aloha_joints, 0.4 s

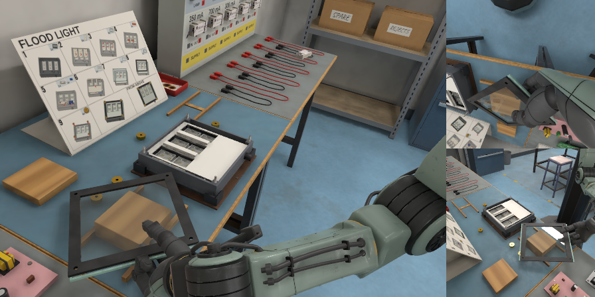R joints -63 22 75 -46 -89 -101, 519 383 74, 94 -33 -12, -11 4 -99, 29, tips 20 34 149, 30 81 150, 8 83 150, -13 49 80. Torso joints 631. Base. Camera 219 691 576, 42 -71 -57, -81 -58 13
[-1.094, 0.385, 1.315, -0.798, -1.561, -1.757, 0.25, 0.020, 0.034, 0.149, 0.030, 0.081, 0.150, 0.008, 0.083, 0.150, -0.013, 0.049, 0.080, 0.631, 0.000, 0.000, 0.000]

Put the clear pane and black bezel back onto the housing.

[-1.095, 0.384, 1.317, -0.798, -1.562, -1.757, 0.20, 0.020, 0.041, 0.149, 0.031, 0.083, 0.150, 0.008, 0.082, 0.150, -0.013, 0.049, 0.080, 0.631, 0.000, 0.000, 0.000]
